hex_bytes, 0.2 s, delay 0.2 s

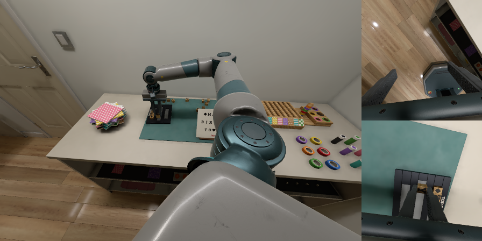R -145 529 571, 0 100 0, -100 0 1, 23. L -555 329 39, 0 100 0, 57 0 82, 128. Base. Head -55 46. Camera 592, 0 72 70, 100 0 0

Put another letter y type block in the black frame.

814802851800800800DD9800800800800800800000800800800800800
